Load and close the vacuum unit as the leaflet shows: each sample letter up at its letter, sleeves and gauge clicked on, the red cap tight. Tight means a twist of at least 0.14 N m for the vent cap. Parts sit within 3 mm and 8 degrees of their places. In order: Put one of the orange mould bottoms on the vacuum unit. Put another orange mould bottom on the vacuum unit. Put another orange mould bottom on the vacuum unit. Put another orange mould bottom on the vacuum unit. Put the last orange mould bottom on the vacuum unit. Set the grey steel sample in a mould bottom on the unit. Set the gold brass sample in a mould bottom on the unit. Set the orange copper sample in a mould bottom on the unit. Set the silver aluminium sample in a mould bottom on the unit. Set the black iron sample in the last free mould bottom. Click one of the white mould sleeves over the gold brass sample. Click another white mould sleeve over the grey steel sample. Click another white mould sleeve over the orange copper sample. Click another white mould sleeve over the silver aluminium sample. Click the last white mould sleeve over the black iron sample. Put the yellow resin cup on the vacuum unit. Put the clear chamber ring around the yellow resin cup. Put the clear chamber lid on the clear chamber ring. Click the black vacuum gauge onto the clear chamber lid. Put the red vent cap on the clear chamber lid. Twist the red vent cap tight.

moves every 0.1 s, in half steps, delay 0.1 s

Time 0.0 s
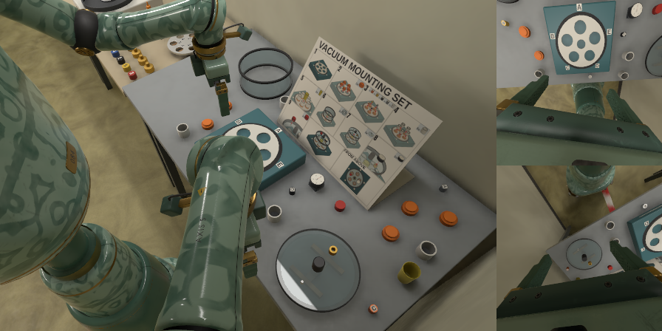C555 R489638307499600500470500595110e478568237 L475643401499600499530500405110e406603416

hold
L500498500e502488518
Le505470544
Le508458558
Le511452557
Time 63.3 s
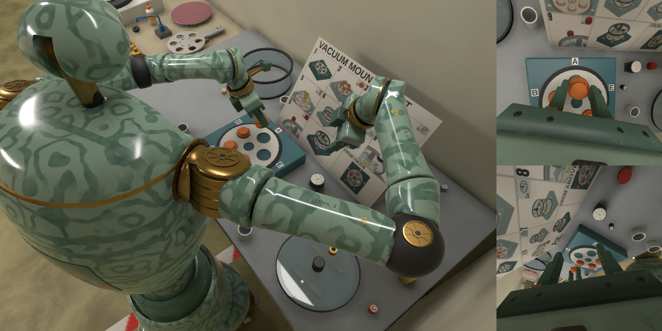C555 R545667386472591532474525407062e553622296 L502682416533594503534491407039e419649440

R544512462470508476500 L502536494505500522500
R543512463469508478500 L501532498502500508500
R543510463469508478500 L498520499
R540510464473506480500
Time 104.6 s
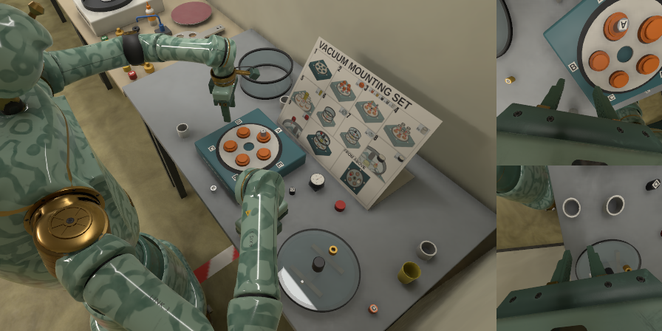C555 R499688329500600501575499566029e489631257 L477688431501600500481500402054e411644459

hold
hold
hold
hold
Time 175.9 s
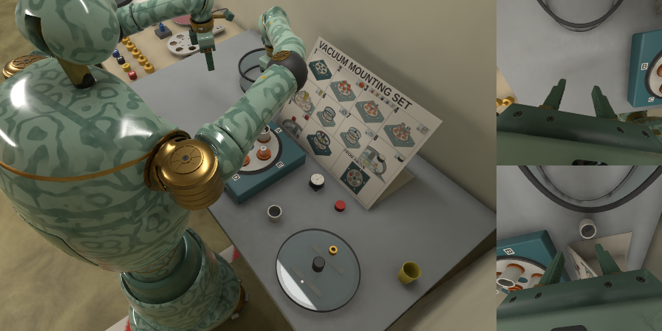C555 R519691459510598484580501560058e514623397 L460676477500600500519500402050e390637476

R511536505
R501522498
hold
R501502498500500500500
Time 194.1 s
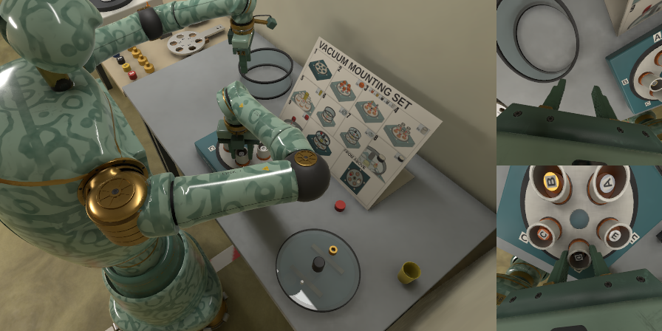C555 R486694395500600500599500490037e519628332 L490676471500600500482500402050e420638480

hold
hold
R500504500
R497508501
R498508499
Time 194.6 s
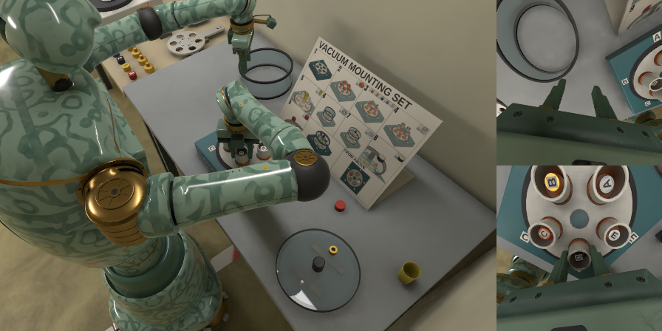C555 R486694395500600500599500490037e519627332 L490675471500600500482500402050e420638480

R498504499500500500512
hold
hold
hold
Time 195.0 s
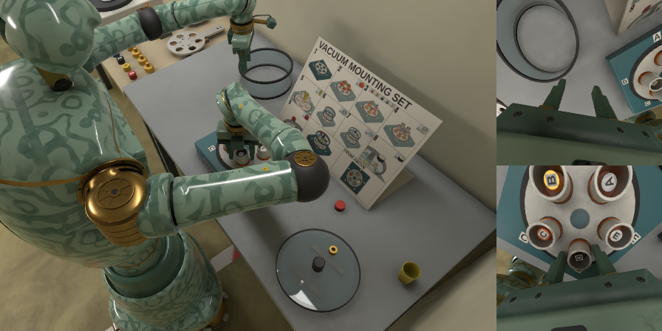C555 R485695395500600500599500490049e519628332 L490676471500600500482500402050e420638480

R500498500
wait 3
R498472499
R503444495
R524438478
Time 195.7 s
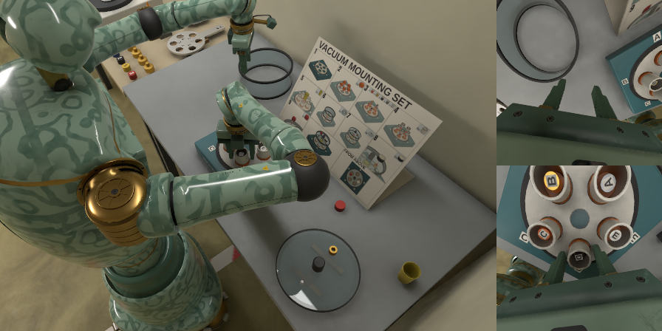C555 R486693395500600500599500490049e519627332 L490676471500600500482500402050e420638480

R548448460500500500510
R566464443
R577476433
R580484428
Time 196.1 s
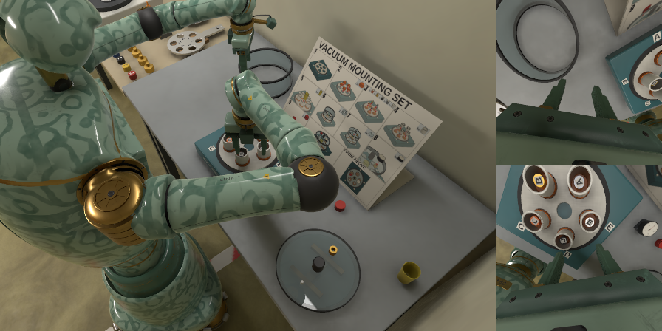C555 R494682388500600500599500490060e520619320 L490676471500600500482500402050e420638480

R582488429498500499500
R582490429
R582494429
R582496429
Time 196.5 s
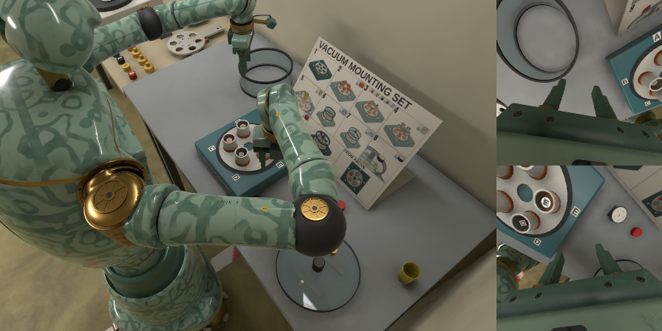C555 R512679373500600500599500490059e518617301 L490676471500600500482500402050e420638480

R580498428
R582498429
R582500429
R582502429
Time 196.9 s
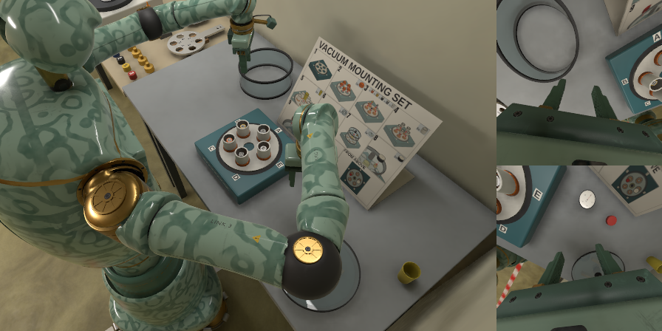C555 R529678358500600501599500490059e514617287 L490676471500600500482500402050e420638480

R582502429
R582504429
R582504429
R582506429498500499500
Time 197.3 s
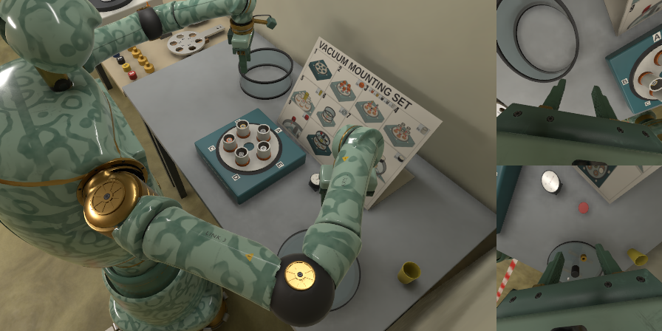C555 R546679343500600501599501490059e511618280 L490676471500600500482500402050e420638480

R582510429
R582514429
R582514429
R579518430497500498500
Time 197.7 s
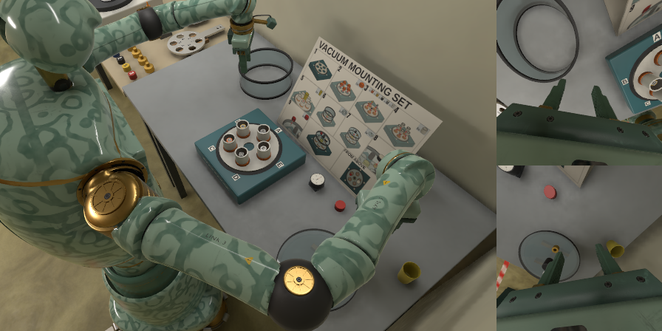C555 R564681328499600501599501490059e511619279 L490676471500600500482500402050e420638480

R576524435
R564534446
R550540461
R529540478
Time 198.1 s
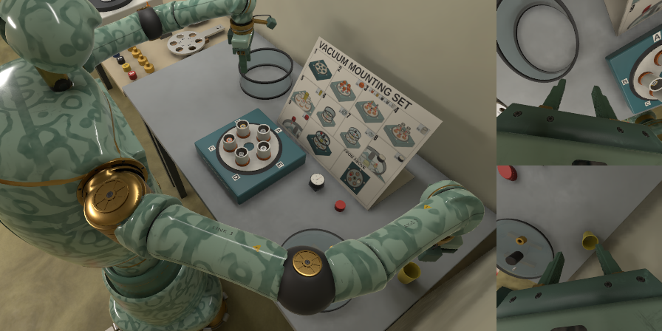C555 R579686314499600500599501490059e514622285 L490676471500600500482500402050e420638480

R509534494
R500518500
R499506502
hold
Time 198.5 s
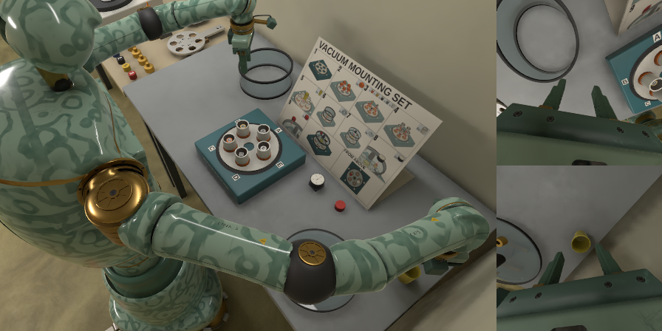C555 R583693311500600500599500490059e515625289 L490676471500600500482500402050e420638480

hold
hold
R504510505
R508522510
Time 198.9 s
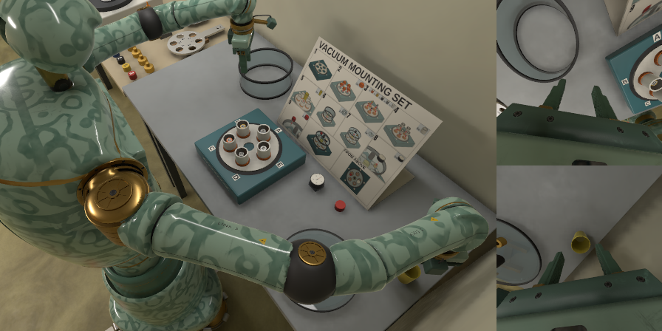C555 R583693312500600500599500490059e515625289 L490676471500600500482500402050e420638480

R505534508
R501538503
R499532497
R499520497
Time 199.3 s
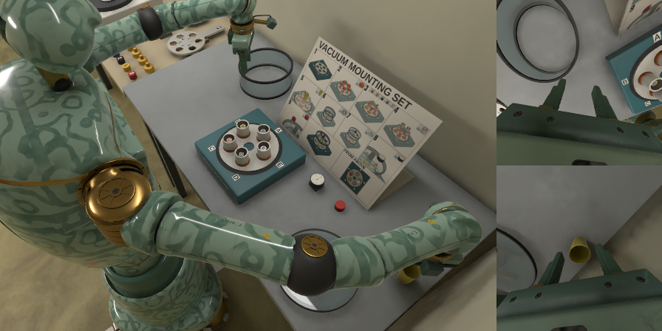C555 R584701313500600500599500490059e516629293 L490676471500600500482500402050e420638480

R500510500
hold
hold
R498498499500500500472
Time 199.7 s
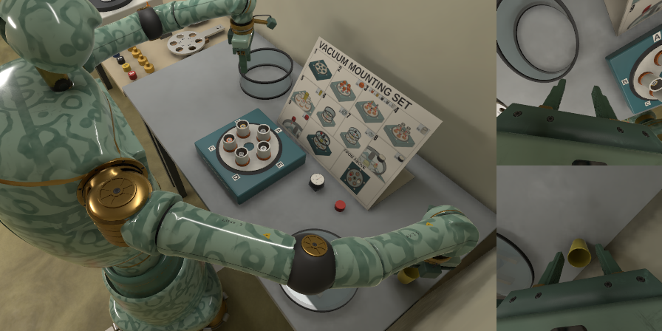C555 R584703313500600500599500490059e517631293 L490676471500600500482500402050e420638480

hold
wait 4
R499500502500500500504
R499496502
R498476499
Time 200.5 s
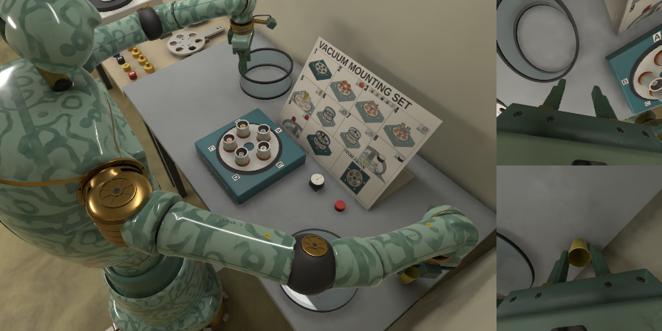C555 R584703313500600500599500490038e517631293 L490676471500600500482500402050e420638480

R496454502
R477440521500496500500
R456436543500490500500e488454464
R438442562500488500500e487460465
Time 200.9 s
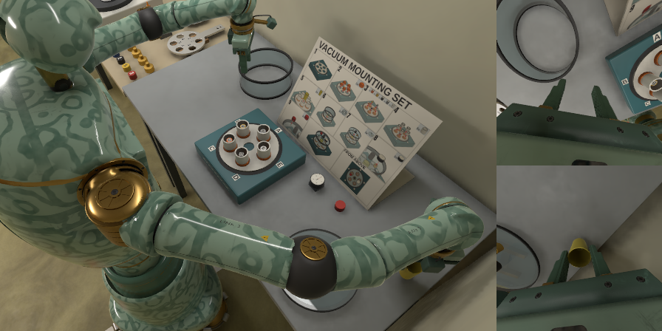C555 R583695315500600500600500491038e516626290 L490676471500600500482500402050e420638480

R427452572502488501500
R424462577501488503500
R423464578501486503500
R422466580501486503500
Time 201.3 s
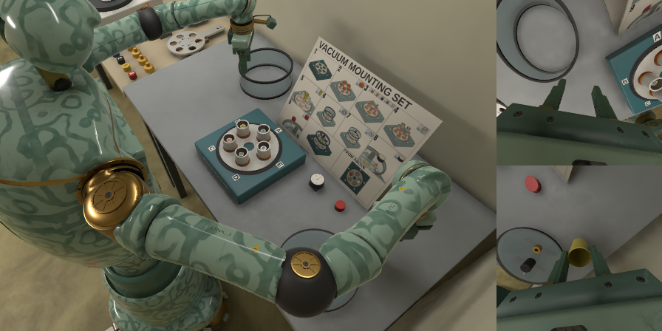C555 R568685329501600500600499500038e513620283 L490676471500600500482500402050e420638480

R420468579502488501500
R420472579502488501500
R419474581502486501500
R419474584501486503500
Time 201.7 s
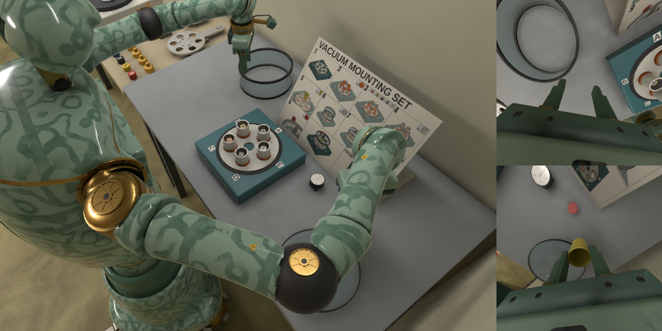C555 R552678345501600500600499509038e513617284 L490676471500600500482500402050e420638480

R419476581501488503500
R419476581502488501500
R419478581502486501500e514482555
R419480581500486500500e513478564
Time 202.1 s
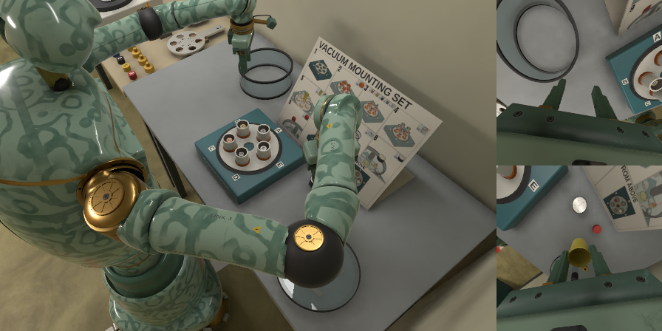C555 R535673362501600500598499519038e516614293 L490676471500600500482500402050e420638480

R419482581500488500500
R419482581502488501500
R419486581501486503500
R420488582502486501500
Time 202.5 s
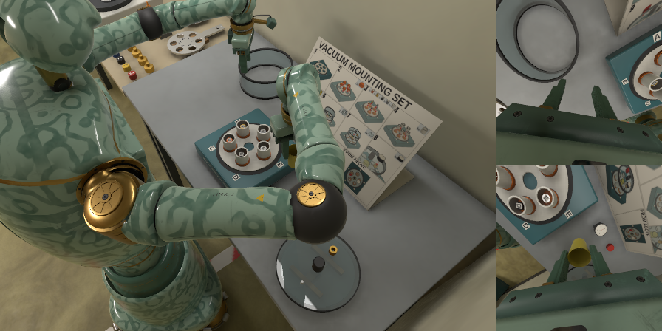C555 R518669379501600500596499528038e518610307 L490676471500600500482500402050e420638480

R419490581502486501500
R417492580502488501500
R420500579502488501500
R431514570502488501500
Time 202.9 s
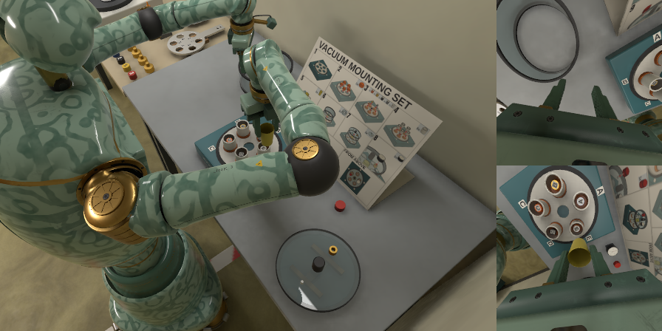C555 R501667396500600500593500537038e518609326 L490676471500600500482500402050e420638480

R446526553502490501500
R471532529
R491532511
R498520499
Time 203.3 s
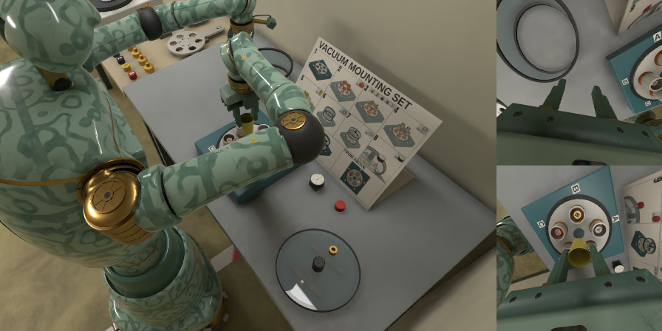C555 R490672408500600500590500544038e515611340 L490676472500600500482500402050e420638480

hold
hold
R500500500
hold
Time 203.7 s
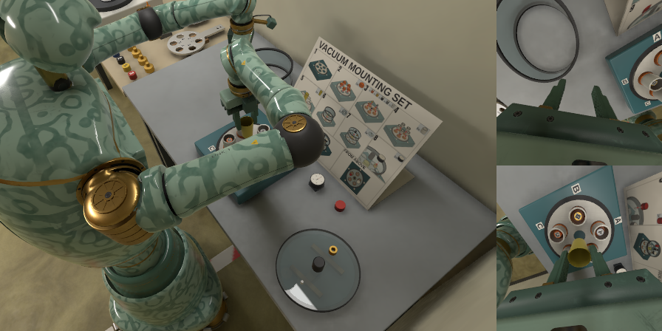C555 R490674408500600500590500543038e516613340 L490676471500600500482500402050e420638480

hold
hold
R500524500
R499548502
R499560502500498500500
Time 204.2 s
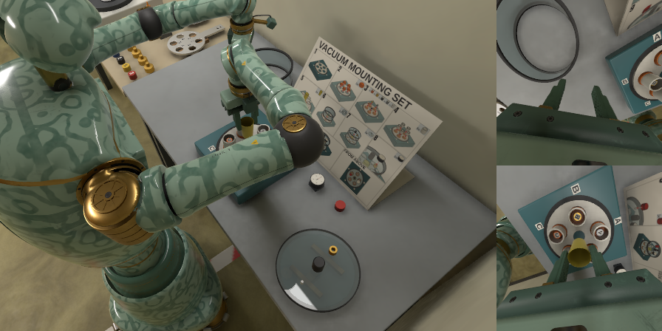C555 R490676408500600500590500543038e516614341 L490676471500600500482500402050e420638480

R497556501
R498542499
R498524499
R498516499
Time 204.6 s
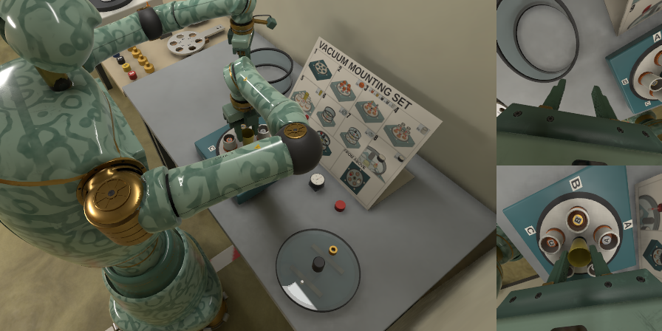C555 R490688408500600500590500544038e516621342 L490676471500600500482500402050e420638480

R498514499
R500510500
hold
hold
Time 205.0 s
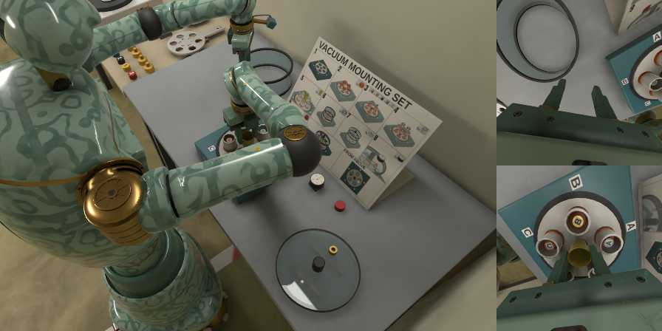C555 R490690408500600500590500544038e516622342 L490675471500600500482500402050e420638480

hold
R501504498500500500510
R501500498500500500509
hold
hold
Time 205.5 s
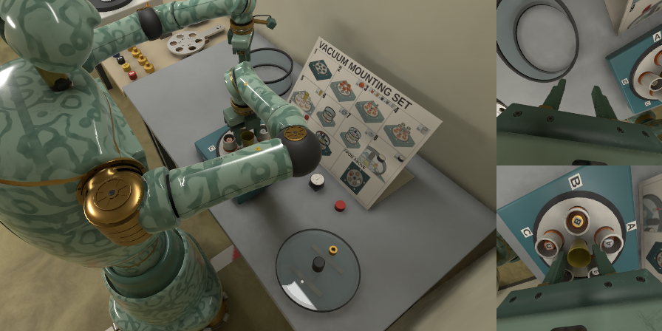C555 R490691408500600500590500544047e516623342 L490676471500600500482500402050e420638480

hold
hold
hold
hold
R498476499 L519508503500492500490
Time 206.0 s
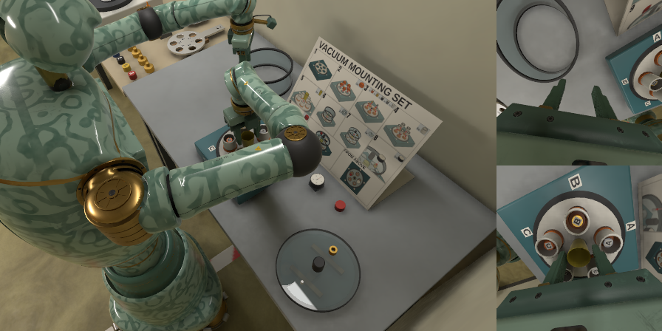C555 R490691408500600500590500544047e516622342 L490676471500600500482500402050e420638480

R501452496 L542520508500484500500
R511440472 L563530513500476500500
R523444446 L572534514501472498500
R534458422 L564538511501474498500
